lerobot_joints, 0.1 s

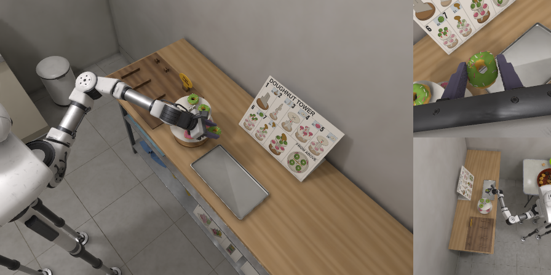R joints -25 107 82 104 110 56 -51, 789 -347 237, 60 -50 -63, -65 -76 -2, 47. Torso joints 609. Base. Camera 200 -716 1247, 45 31 -84, 63 -77 6
{"j1.pos": -24.9, "j2.pos": 106.8, "j3.pos": 82.4, "j4.pos": 104.1, "j5.pos": 109.5, "j6.pos": 56.5, "j7.pos": -50.7, "grip.pos": 42, "t1.pos": 609.3, "forward.pos": 0.0, "left.pos": 0.0, "turn_left.pos": 0.0}

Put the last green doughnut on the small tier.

{"j1.pos": -33.0, "j2.pos": 105.9, "j3.pos": 78.3, "j4.pos": 106.1, "j5.pos": 102.0, "j6.pos": 54.9, "j7.pos": -40.3, "grip.pos": 42, "t1.pos": 609.3, "forward.pos": 0.1, "left.pos": 0.0, "turn_left.pos": 0.0}
